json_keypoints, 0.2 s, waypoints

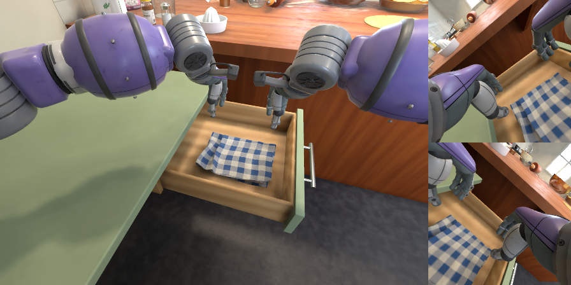R 615 -104 835, 1 0 -100, 100 -1 1, 37, tips 15 21 124, 21 73 126, 4 73 126, -13 74 122. L 646 46 835, 0 0 -100, -97 25 0, 39, tips 15 -20 124, 21 -74 125, 3 -74 125, -13 -75 122. Base. Head 6 46. Camera 208 8 1149, 69 7 -72, 10 -100 0
{"right": {"points": [614.0, -104.0, 955.2, 586.5, -103.8, 834.9, 643.9, -104.4, 835.5], "thumb": [14.5, 20.6, 124.5], "index": [21.1, 72.9, 125.6], "middle": [4.2, 73.1, 125.6], "ring": [-12.7, 73.8, 121.6]}, "left": {"points": [646.0, 45.6, 954.7, 617.7, 52.8, 834.6, 674.6, 38.2, 834.7], "thumb": [14.8, -20.1, 124.2], "index": [21.1, -73.8, 125.4], "middle": [3.5, -73.7, 125.2], "ring": [-12.7, -74.5, 121.8]}, "base": [0.0, 0.0, 0.000], "head": [0.100, 0.800]}

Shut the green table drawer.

{"right": {"points": [606.5, -116.3, 968.3, 584.6, -117.9, 846.9, 641.8, -114.5, 850.0], "thumb": [14.7, 20.4, 124.5], "index": [21.1, 73.0, 125.6], "middle": [4.2, 73.2, 125.6], "ring": [-12.7, 72.8, 121.6]}, "left": {"points": [645.6, 49.6, 962.8, 616.0, 57.1, 842.8, 675.4, 41.9, 842.9], "thumb": [14.8, -18.6, 124.2], "index": [21.1, -75.3, 125.4], "middle": [3.5, -75.0, 125.2], "ring": [-12.7, -75.8, 121.8]}, "head": [0.097, 0.800]}
